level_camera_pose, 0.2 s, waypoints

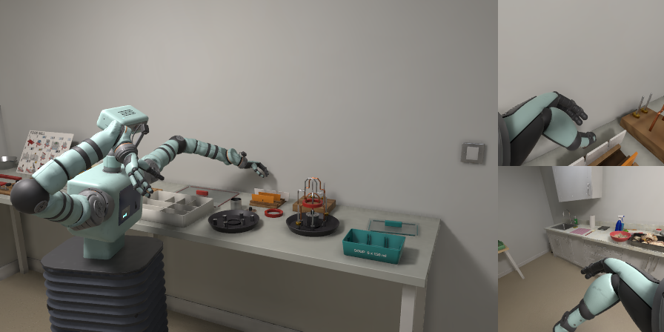R -267 349 1180, 74 67 -3, -15 12 -98, 81, tips 13 -10 103, 18 89 104, 3 90 105. L 65 617 2222, 64 64 -42, -58 5 -81, 23, tips 13 -21 105, 18 -57 106, 4 -57 105. Base. Camera 1633, -1 25 97, 100 2 0
R433587545574567497485512402081t500500500i500500500m500500500 L516654805564564458442505419023t500500500i500500500m500500500 B500500500

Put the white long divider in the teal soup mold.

L518657804564564458442505419023
